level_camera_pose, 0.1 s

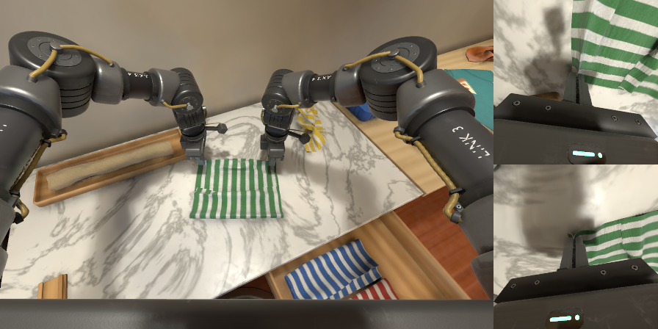R 87 618 455, 0 100 -2, 0 -2 -100, 2. L -154 617 458, 0 100 -1, 0 -1 -100, 2. Base. Head 0 54. Camera 1463, 0 81 58, 100 0 0
R522655364500600498500498400002 L461654365500600499500499400002 B500500500 E500500

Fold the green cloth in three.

R522650362500600495500495400000 L462650362499600496500496400000 E501500
